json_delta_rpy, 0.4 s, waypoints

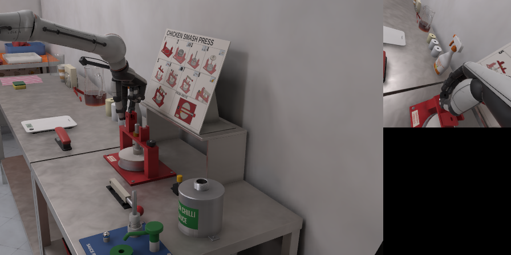R 689 269 172, -1 0 -100, 70 71 -1, 22, tips 21 43 177, 34 85 178, 9 88 178, -14 61 79, -31 59 72. Base. Camera 186 -1100 615, 47 82 -33, 87 -49 2

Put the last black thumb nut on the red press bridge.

{"arm": {"position": {"x": 0.7, "y": -0.1, "z": -0.4}, "rotation": {"roll": 0.2, "pitch": -0.3, "yaw": -0.3}, "grip": 0.06, "thumb": {"thumb_x": 0.0, "thumb_y": 13.0, "thumb_z": -3.0}, "index": {"index_x": -1.2, "index_y": -6.5, "index_z": -1.9}, "middle": {"middle_x": -0.2, "middle_y": -6.6, "middle_z": -2.3}, "ring": {"ring_x": -0.2, "ring_y": 0.4, "ring_z": -0.3}, "little": {"little_x": 0.9, "little_y": -1.0, "little_z": 0.7}}}
